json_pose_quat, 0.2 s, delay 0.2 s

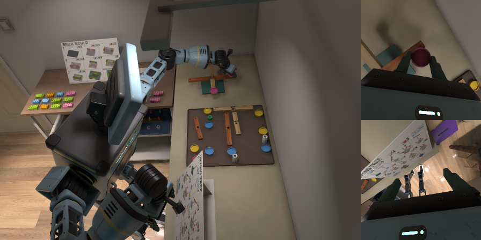R 431 -199 403, 0 0 -100, 0 -100 0, 110. L 354 849 127, 19 46 -87, 91 -41 -2, 47. Base. Camera 727 -471 1274, -35 56 -75, 91 39 -12
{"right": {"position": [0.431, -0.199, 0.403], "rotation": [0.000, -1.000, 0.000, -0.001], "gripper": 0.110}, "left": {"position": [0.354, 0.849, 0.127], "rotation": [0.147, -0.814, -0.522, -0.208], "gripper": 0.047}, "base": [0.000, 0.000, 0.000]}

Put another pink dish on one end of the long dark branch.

{"left": {"position": [0.364, 0.882, 0.120], "rotation": [0.147, -0.814, -0.522, -0.209], "gripper": 0.039}}
